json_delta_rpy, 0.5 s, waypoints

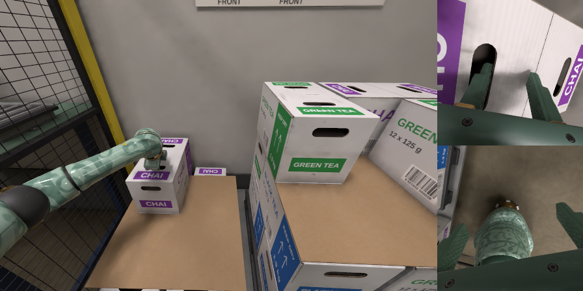R 272 -449 590, 0 1 -100, -65 -76 0, 110. L 740 433 396, 49 34 -80, 79 22 57, 44. Base. Head 17 33. Camera 290 26 838, 80 25 -55, 29 -96 0

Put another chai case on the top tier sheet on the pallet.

{"right": {"position": {"x": 0.5, "y": 0.2, "z": -0.1}, "rotation": {"roll": 0.0, "pitch": 0.1, "yaw": 0.0}}, "left": {"position": {"x": 3.9, "y": 3.0, "z": -4.4}, "rotation": {"roll": 3.8, "pitch": -12.8, "yaw": -0.4}, "grip": 0.33}, "base": {"forward": 0.1, "left": 0.3, "turn_left": 0.0}, "head": {"pan": -0.1, "tilt": -0.2}}
